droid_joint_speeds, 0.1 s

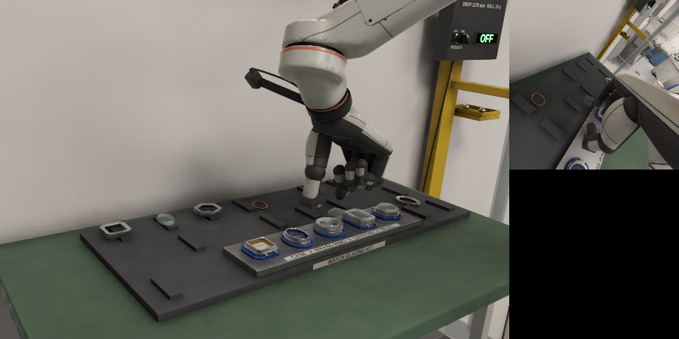R joints -53 38 88 -62 84 105, 524 392 53, 5 3 -100, 53 -85 0, 28, tips 23 32 155, 23 100 157, 9 62 103, -14 57 90, -31 56 79. Torso joints 522. Base. Camera -233 758 370, 91 -28 -30, -28 -96 5

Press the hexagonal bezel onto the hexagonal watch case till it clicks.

[-0.06, 0.09, -0.11, -0.12, -1.08, -0.11, 0.80, 0.000, 0.000, 0.000, 0.000, 0.000, 0.000, 0.000, -0.004, 0.015, 0.002, -0.004, 0.018, 0.000, 0.000, 0.000, 0.000, 0.000, 0.000, 0.00]
